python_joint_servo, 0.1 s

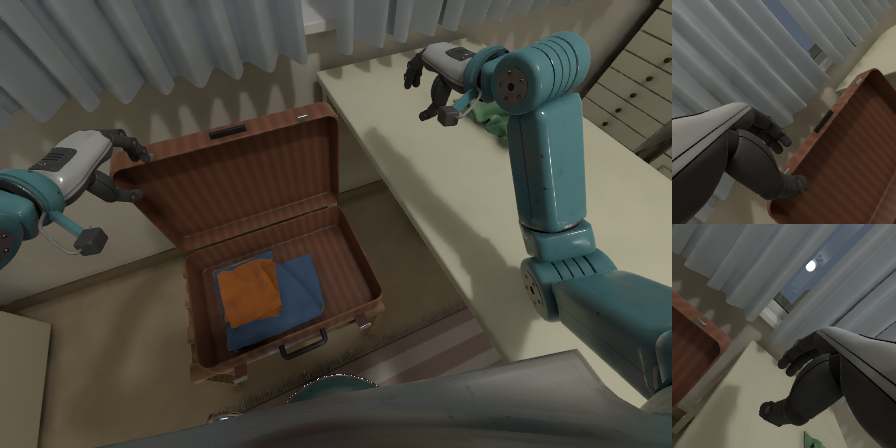R joints 39 23 -6 119 24 -80 10, 598 -239 967, 40 7 -91, 90 16 41, 50, tips 15 14 124, 21 79 125, 4 79 125. L joints 18 39 -4 136 28 -67 23, 518 249 942, 46 -10 -88, -86 19 -47, 44, tips 15 -17 124, 21 -76 126, 4 -76 125. Torso joints 240. Base. Head -10 58. Camera 165 -11 1279, 52 -9 -85, -17 -99 0
right.servo_j([0.674, 0.394, -0.113, 2.074, 0.414, -1.400, 0.174])
right.gripper.move(0.050)
right.move_thumb(0.015, 0.014, 0.124)
right.move_index(0.021, 0.079, 0.125)
right.move_middle(0.004, 0.079, 0.125)
left.servo_j([0.323, 0.686, -0.078, 2.372, 0.481, -1.173, 0.394])
left.gripper.move(0.044)
left.move_thumb(0.015, -0.017, 0.124)
left.move_index(0.021, -0.076, 0.126)
left.move_middle(0.004, -0.076, 0.125)
torso.move(0.240)
base.move(0.000, 0.000, 0.000)
head.move(-0.173, 1.012)

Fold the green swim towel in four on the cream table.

right.servo_j([0.675, 0.393, -0.115, 2.077, 0.411, -1.403, 0.176])
left.servo_j([0.317, 0.688, -0.073, 2.374, 0.484, -1.170, 0.394])
left.move_index(0.022, -0.076, 0.125)
left.move_middle(0.004, -0.077, 0.125)
base.move(0.017, -0.044, -0.108)
head.move(-0.173, 1.011)
